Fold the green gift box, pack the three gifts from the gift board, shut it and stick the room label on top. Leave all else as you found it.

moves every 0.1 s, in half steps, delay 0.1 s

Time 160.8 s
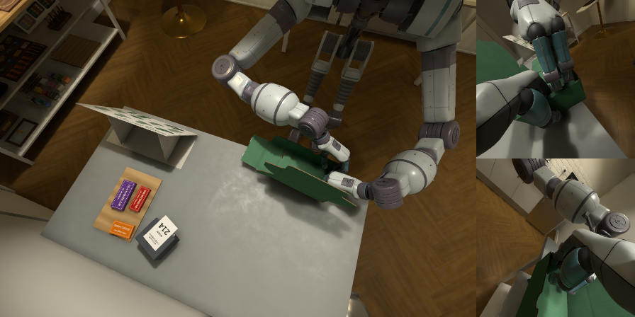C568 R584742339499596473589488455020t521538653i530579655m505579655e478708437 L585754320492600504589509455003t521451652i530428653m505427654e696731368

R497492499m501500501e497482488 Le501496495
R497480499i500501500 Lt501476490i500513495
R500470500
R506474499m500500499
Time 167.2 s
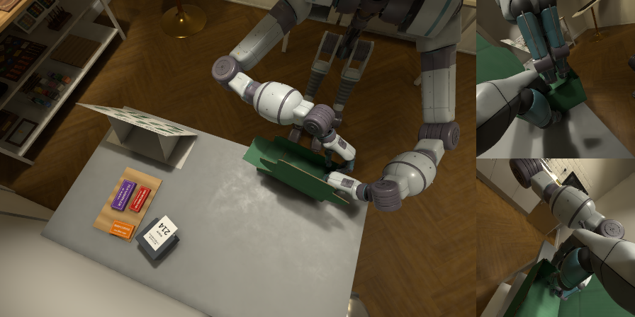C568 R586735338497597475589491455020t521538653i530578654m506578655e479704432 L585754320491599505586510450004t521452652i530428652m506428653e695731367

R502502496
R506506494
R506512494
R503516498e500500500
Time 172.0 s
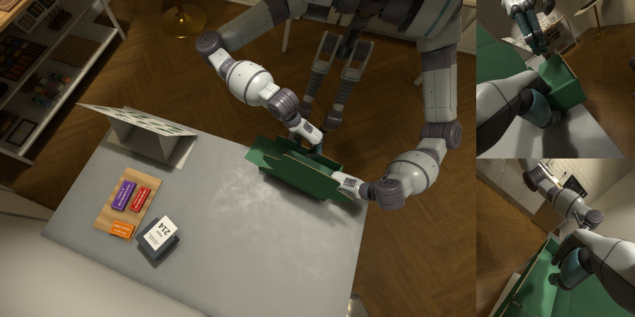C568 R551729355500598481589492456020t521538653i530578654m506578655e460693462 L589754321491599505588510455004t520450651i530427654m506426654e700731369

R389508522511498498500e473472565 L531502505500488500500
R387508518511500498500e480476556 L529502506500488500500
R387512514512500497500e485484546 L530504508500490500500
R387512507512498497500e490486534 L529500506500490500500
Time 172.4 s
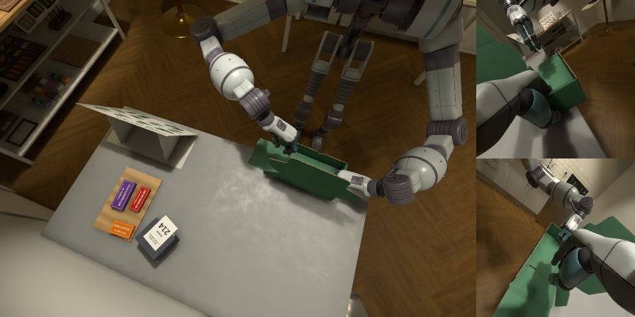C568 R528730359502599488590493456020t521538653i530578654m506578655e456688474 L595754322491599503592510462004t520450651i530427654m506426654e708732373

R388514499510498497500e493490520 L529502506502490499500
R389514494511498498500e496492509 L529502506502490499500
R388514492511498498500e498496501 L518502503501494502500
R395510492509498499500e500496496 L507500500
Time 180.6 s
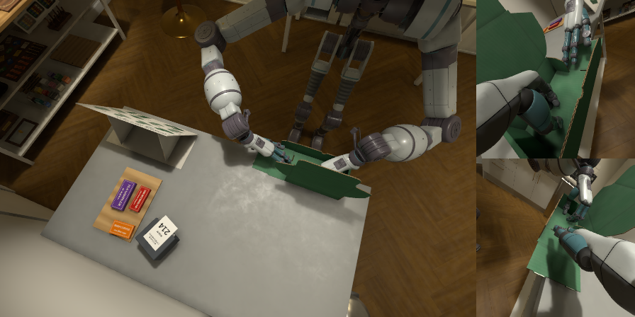C568 R519762360502600499590498456034t572628592i538677619m506689626e459699472 L582755334500600500592500540026t521466653i530421654m505418654e707740380

R530500445m501501499
R517504455
R508504474m500501499
Lt501499500
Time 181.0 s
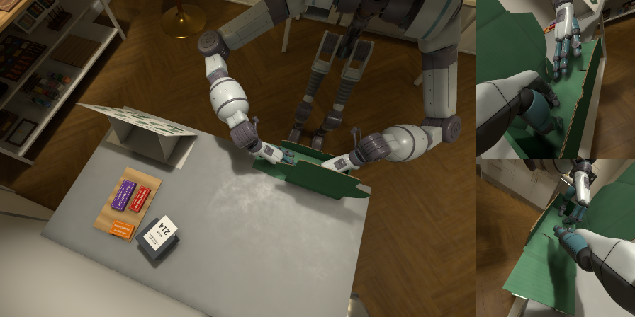C568 R525762351502600500590498456035t572628592i538677620m507690626e463701463 L582755334500600500592500540026t521466653i530421654m505418654e707739380

Rm499500499
hold
hold
R498502497m498500501 Lt501498500i500498500
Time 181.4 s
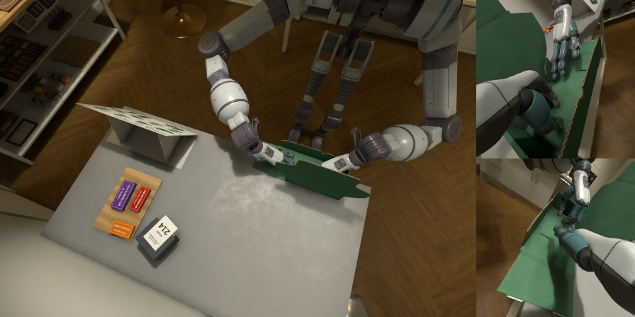C568 R525762351502600500590498456035t572628592i538677620m507690625e463701464 L582755334500600500592500540026t521466653i530421654m505418654e707739380

R497502495m498501500
R497502495m498500501 Lm500501500
Rm498500500 Lt501497500i500500501
Lt501495500i500501500
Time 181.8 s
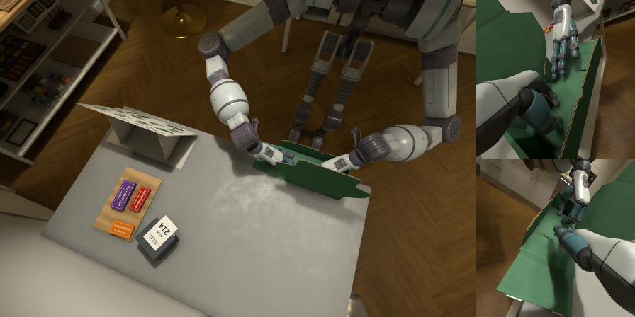C568 R525762350502600500590498456035t572628592i538677620m506690625e463701463 L582755334500600500592499540026t521466653i530420654m505418654e707739380

hold
R492504502m499501499 Lt501497500i500499500
R463510524498500497500m500500499 Lt501499500
R431514548495500491500m500499500 Li500498500
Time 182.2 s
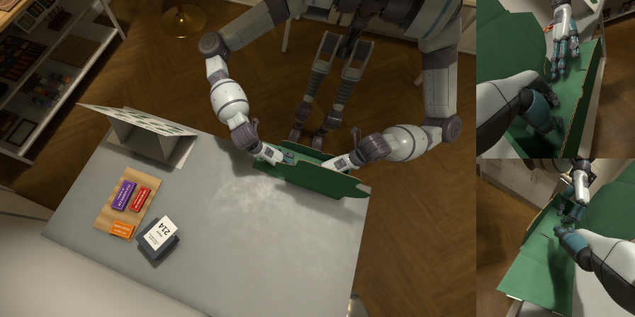C568 R524762351502600499590498456035t572628592i538677620m506691625e462701466 L582755334501600501592499540024t521465653i530421654m506419654e706739380

R417514568495502487500m500500499e472484594 Lm500499500
R421512575495502487500m501500500e475476594 Lt500500501i500498501
R427508576496500489500
R433504579496500489500 Lt501499500
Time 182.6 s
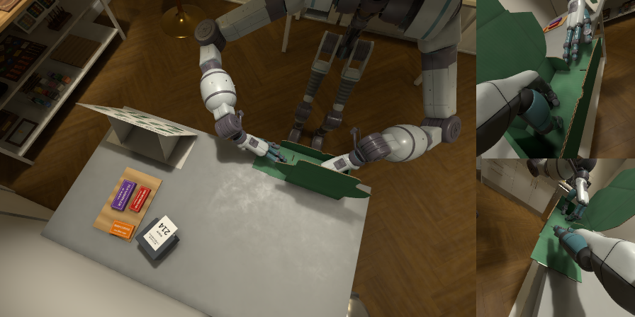C568 R508764366510599494589488456035t572628592i538677620m506690625e457697487 L582755334501600501592499540026t520465653i530420654m505418654e706739380

R450508588496500489500m500500501
R467510594496500489500 Lt501500500
R498514599497500488500
R524518595497500488500e494454580
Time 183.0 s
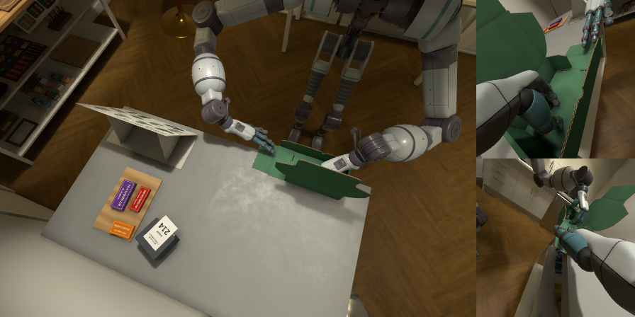C568 R500765385518598490588479456035t572628592i538677620m506690626e455689507 L582755334500600501592500540026t521466653i530420654m505418654e707739380

R548524585497500490500
R561522564498500492500 Li500498500
R573518510
R570514458501500497500
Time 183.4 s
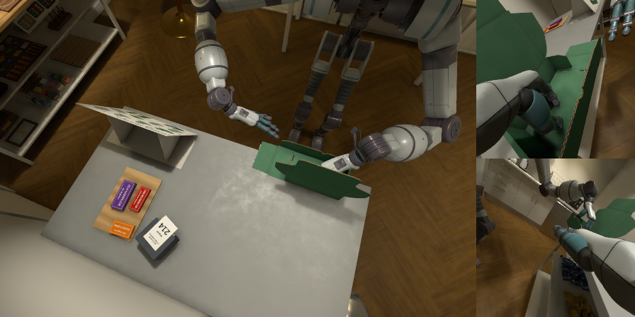C568 R511769401524596488586473457035t572628592i538677620m506690626e454685516 L582755334500600500592500540026t521465653i530420654m505418654e706740380

R537508434
R497502432e504534449
R483498433
R492500432m500501498 Lt500499500
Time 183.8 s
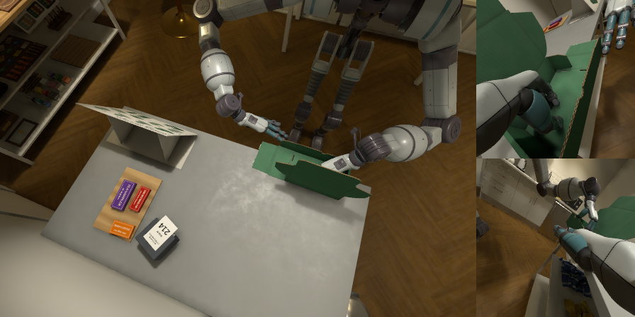C568 R516770388525596488586472457035t572628592i538677620m507690626e456694505 L582755334501600501592499540026t521465653i530419654m505418654e706739380

R510500436 Li500500501
R525500436m497501499
R536500439m497500500
R540500441
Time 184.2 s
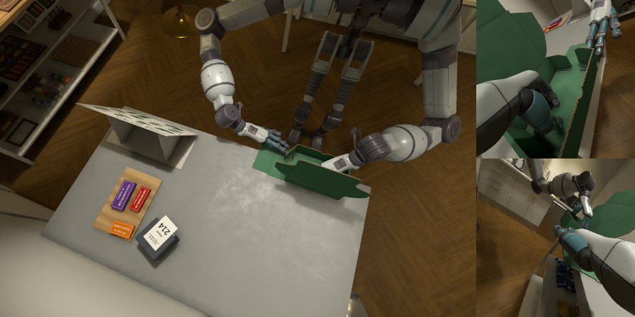C568 R519769375525596488586472457035t572628592i538677620m507690625e458701493 L582755334500600500592500540026t521466653i530420654m505418654e707740380

R541502448m498500499e510520447 Li500498500
R545502455m499500499e509514453 Lt501499500
R550502482i500501499
R552502509m501500500
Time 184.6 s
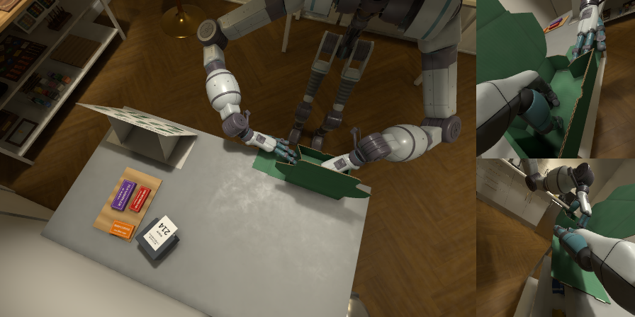C568 R528769365525596488586472457034t572628592i537676620m505689625e460705484 L582755334500600500592500540026t521466653i530420654m505418654e706740380

R534504517
R514502508
hold
Lt501499500i500499500
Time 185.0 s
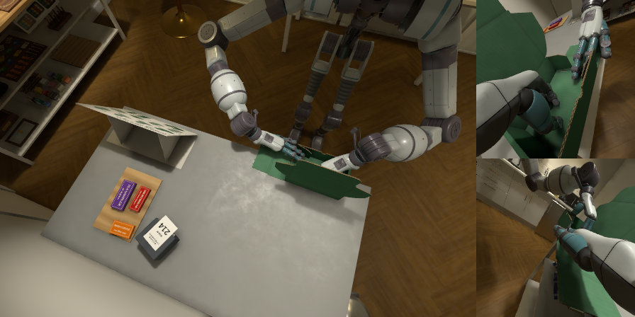C568 R534769367525596488586473456035t572628592i537677620m506689625e460705485 L582755334500600500592500540026t521466653i530420654m505418654e707740380

R492502502499502498500i502501499
R463506520497510495500
R432508543493520492500 Lt501497500i500501500m500501500
R423506567492526491500e480452612 Lt501496500
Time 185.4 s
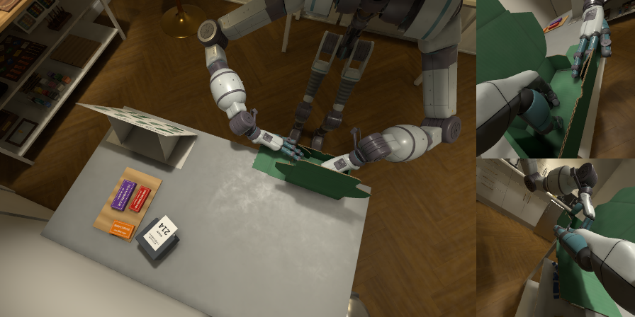C568 R530770370526595485583470452035t572628592i538678618m506689625e458702494 L582755334500600501592499540026t521465653i530419654m505418654e706740380

R433500582492526491500i500499501e482436618 Li500502500
R450496592492526491500i499499501e487426619 Li500501500
R467498597492526491500e491416610 Lt501497499
R481502586495522491500e496422586 Lt501498500i500499500
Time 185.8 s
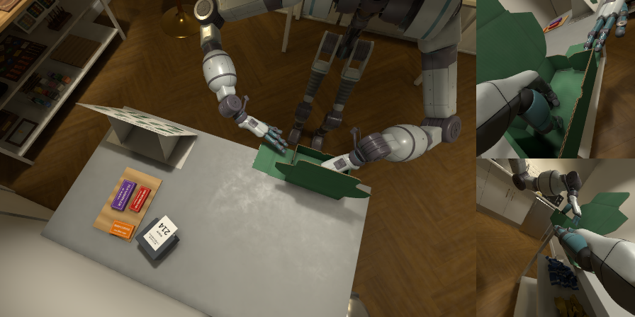C568 R518769388528592474570462439035t572628592i538677619m506689625e456687518 L582755334501600501592499540025t521465653i530420654m506419654e706740380

R491508571496516493500e499438561 Lt501499500
R500510563497514495500 Lm500499500
R503514552497512495500 Lt501500500
R504520535498508497500
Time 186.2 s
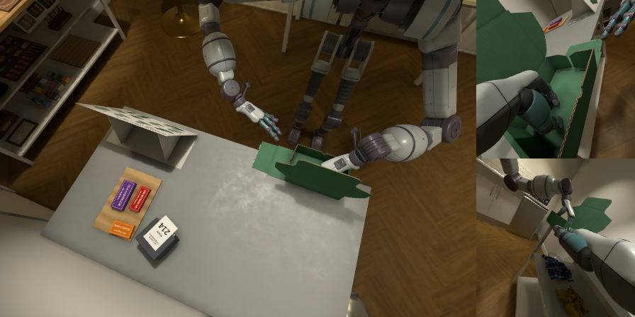C568 R516770403528590468560457432035t572628592i538677619m506689625e456675529 L582755334501600501592499540025t521465653i530420654m506419654e706740380

R505528520499504498500
R505530516499504498500 L499520498t501497500m500501500
R505528516 Lt501496500i500501500
R508530514500504500500e513530518 Lt501495500
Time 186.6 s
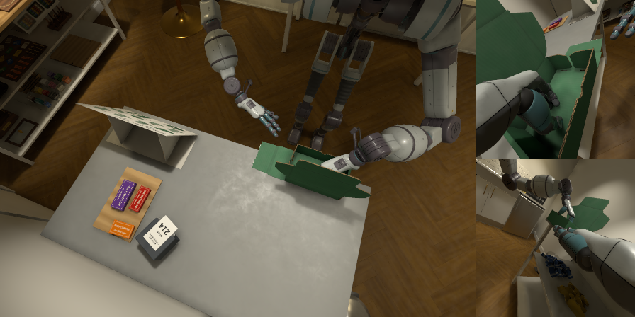C568 R518775408529589465556455431035t572628592i538677619m506689625e457677532 L582755334500600501592499540025t521465653i530420654m506419654e706740380

R516550488e521574511
R523568461e527612495 Lt501497499
R519550423e524612467 Lt501499500i500499501
R509516406e514582450 Lm500499500
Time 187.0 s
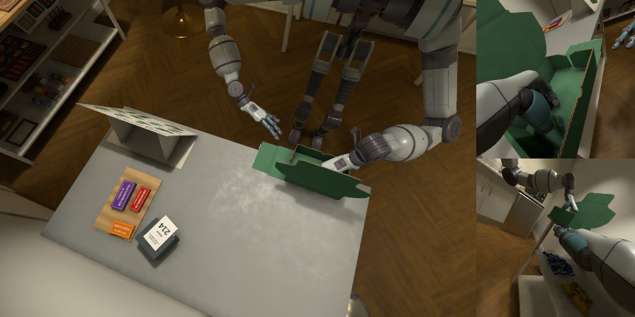C568 R521786404528589465555455430035t572628592i538677619m506689625e462696530 L582755334501600500592499540024t521465653i530421654m506419654e706740380

R501482420500500500500e504542456 Lt501499501i500497501
R500462449 Lt501499500
R501440474501498502500m500499501
R504430484504494502500m500499501
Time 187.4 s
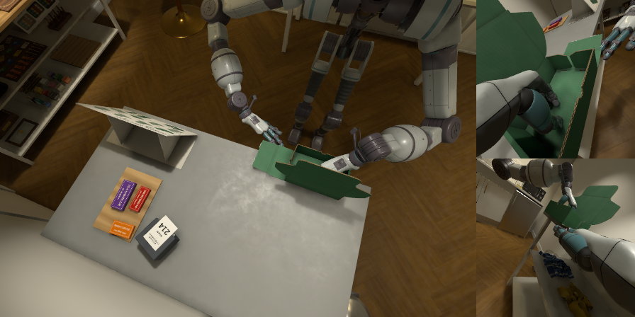C568 R522781389528589465556455430035t572628592i538677619m506689626e460699523 L582755334501600501592499540025t521465653i530421654m506418654e706739380

R507426477508484505500m500500501e483470471
R513430467510476508500e489494458 Lt501500500
R524444462510478508500m500502498
R537452464506484506500i500502497m500504496
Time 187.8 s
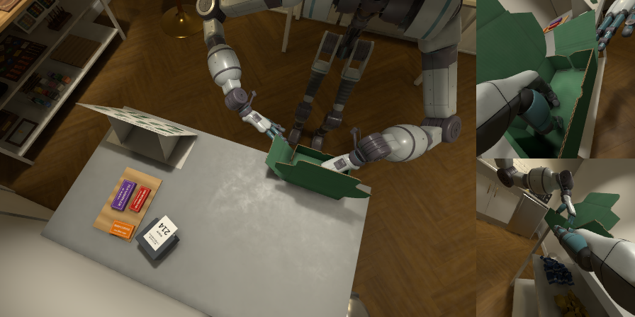C568 R524766385527592473566462435032t572628592i538676621m506686630e457695515 L582755334500600500592500540025t521465653i530422654m505418654e707740380

R522436471503482501500
R495414473501478497500i500501500m501503496 Lt501498500i500498500
R475410459498476497500m502506493 Lt501497500
R468424447498476497500i500499501m502504495e499514440 Lm500501500
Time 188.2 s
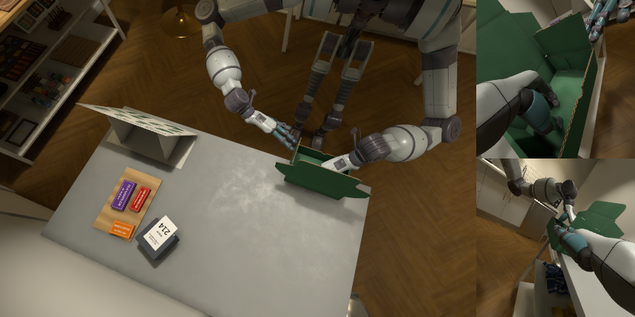C568 R526751379529593478575463444035t572628592i538679618m506689627e457696507 L582755334500600500592499540025t521466652i530421653m505418654e706739380

R475456459i500500499m501503496e500510453 Lt501496500i500500501
R490484480502494499500i500502497m501503496 Lt501496500i500501500
Ri500503496m500502497
Ri500503497m500500499 Lt501497499i500499500
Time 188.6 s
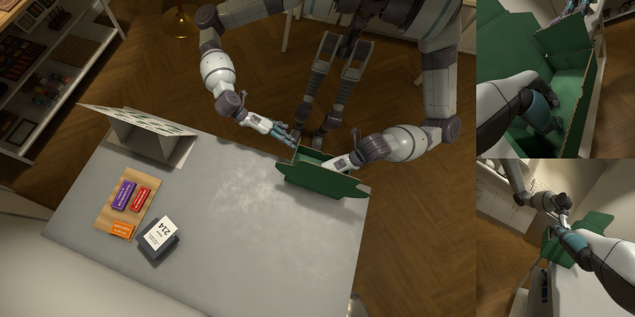C568 R523743373532593481579462451036t572628592i537676622m507693621e457698501 L582755334501600501592499540025t521465653i530421654m506419654e706740380

Ri500502498 Lt501498500i500498501
Ri500502497m500497503 Lt501499500m500499500
Rt504498501i500499501m499496505
Rt523478514i498489512m499491510
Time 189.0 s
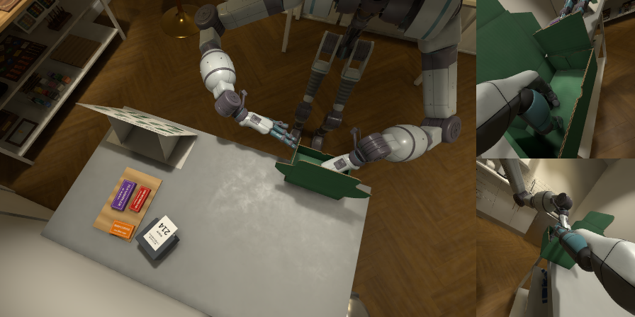C568 R523743373533593480579462451036t572628592i537677621m507691623e457698501 L582755334500600500592499540025t521465653i530422654m506419654e707740380

Rt526444536i495475521m499472522
Rt500410553i494464525m500459524
Rt447394548i495466520m500461518
Rt432416525m500476508
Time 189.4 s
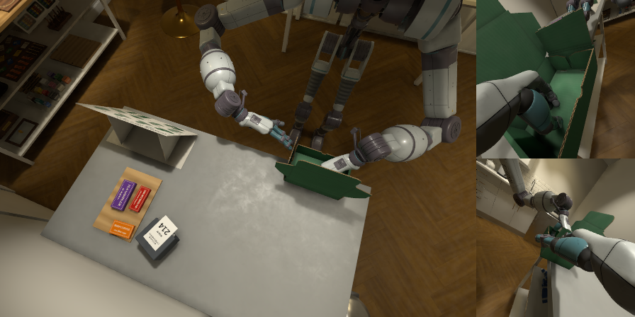C568 R523743373532593480579462451074t590555639i532645647m506654649e457698501 L582755334500600500592500540025t521465653i530422654m506418654e707740380

Rt446451504i499490504m500482504
Rt479478496m500484502
Rt489491497m500487501
Lt501499500
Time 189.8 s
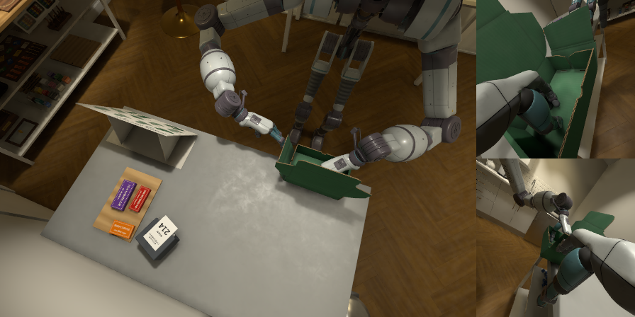C568 R523743373532593480579462451118t527488653i530626655m506628655e457698501 L582755334500600500592500540025t521465653i530422654m506418654e707740380

hold
Rt498500500m500501500 Lt501500500
Rm500504500 Li500497501
Rm500506500
Rm500506500
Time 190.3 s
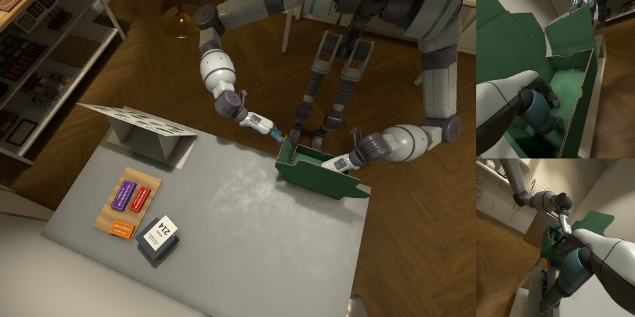C568 R523743373532593481579462451119t521486652i530626655m506626655e457698501 L582755334500600500592500540025t521466652i529422654m506418654e707740380

Rm500505499 Lt501498500
hold
hold
hold
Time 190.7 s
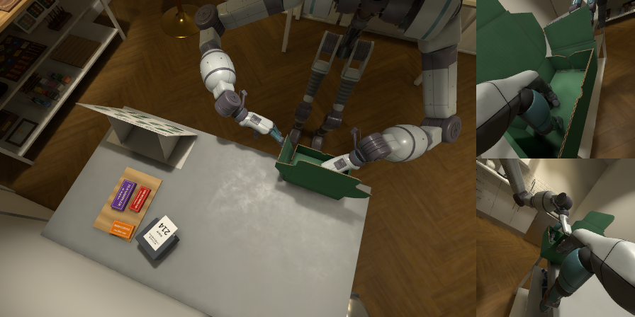C568 R523743373532593481579462451119t521486652i530626655m506631654e457698501 L582755334500600500592500540025t521466652i529422654m506418654e707740380

R506494483499496498500t500502501i500501500m500498500
R512484470498490497500t500505501i500497499m500494500
R517480462498488497500t500508501i500493499m500491500
R517480462500488496500t500510501i500491499m500490500
